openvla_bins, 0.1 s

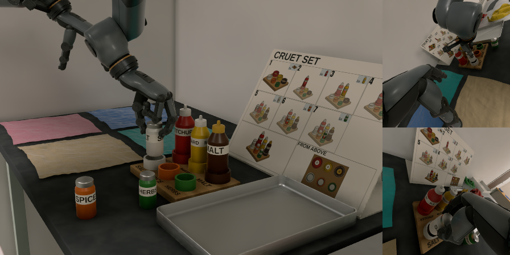R -81 2 985, 0 96 28, 96 8 -27, 31, tips 17 21 123, 26 69 125, 6 67 125, -14 42 56. L -268 -158 1120, 0 96 29, -100 -1 5, 96, tips 17 13 122, 29 -106 123, 6 -107 125, -18 -107 121. Base. Camera 390, 1 -96 -28

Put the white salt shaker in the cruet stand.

128 131 129 128 128 128 43 128 128 128 128 128 128 128 128 128 128 128 128 128 128 128 128 128 128 255 128 128 128 128 128 128 128 128 128 128 128 128 128 128 128
